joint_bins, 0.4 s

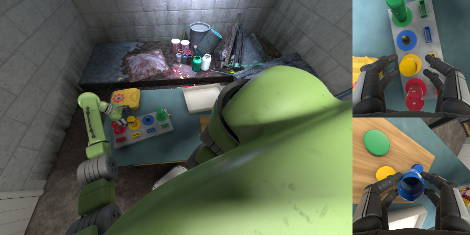R joints 80 -14 79 26 79 -161 -90, 165 -508 104, 4 47 -88, 10 88 47, 36, tips 19 -26 146, 18 26 146, -18 26 146, -18 -26 146. L joints -14 13 51 37 68 -123 29, 556 -26 150, -9 -40 -91, -86 50 -14, 57, tips 19 37 147, 18 -36 147, -18 -36 147, -18 37 147. Torso joints 797. Base. Head -37 60. Camera 85 -42 806, 39 -30 -87, -60 -80 0

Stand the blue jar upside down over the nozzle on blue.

98 123 141 95 156 140 136 41 128 128 128 128 128 128 128 128 128 128 128 128 144 117 130 127 166 133 113 114 128 128 128 128 128 128 128 128 128 128 128 128 128 128 128 128 128 128
